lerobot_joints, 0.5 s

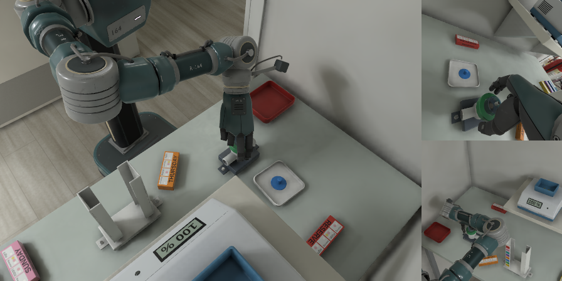R joints 100 19 -105 99 67 -99 127, 554 -19 81, 1 1 -100, 68 -73 0, 71, tips 15 4 125, 24 89 126, 6 90 126, -10 40 66, -22 39 59. Torso joints 555. Camera 800 -410 738, -38 43 -82, 75 66 -1
{"j1.pos": 99.6, "j2.pos": 18.5, "j3.pos": -104.8, "j4.pos": 98.9, "j5.pos": 67.2, "j6.pos": -99.2, "j7.pos": 126.9, "grip.pos": 74, "thumb_x.pos": 14.9, "thumb_y.pos": 3.6, "thumb_z.pos": 124.6, "index_x.pos": 23.8, "index_y.pos": 89.4, "index_z.pos": 125.8, "middle_x.pos": 6.3, "middle_y.pos": 89.6, "middle_z.pos": 125.6, "ring_x.pos": -9.8, "ring_y.pos": 39.9, "ring_z.pos": 66.1, "little_x.pos": -21.7, "little_y.pos": 39.0, "little_z.pos": 59.1, "t1.pos": 555.3}

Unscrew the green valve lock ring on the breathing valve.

{"j1.pos": 103.1, "j2.pos": 5.1, "j3.pos": -114.0, "j4.pos": 72.7, "j5.pos": 100.2, "j6.pos": -108.3, "j7.pos": 163.6, "grip.pos": 74, "thumb_x.pos": 15.2, "thumb_y.pos": 3.1, "thumb_z.pos": 124.5, "index_x.pos": 23.8, "index_y.pos": 88.7, "index_z.pos": 125.8, "middle_x.pos": 6.3, "middle_y.pos": 89.0, "middle_z.pos": 125.6, "ring_x.pos": -9.8, "ring_y.pos": 40.0, "ring_z.pos": 66.0, "little_x.pos": -21.4, "little_y.pos": 39.1, "little_z.pos": 58.6, "t1.pos": 555.5}
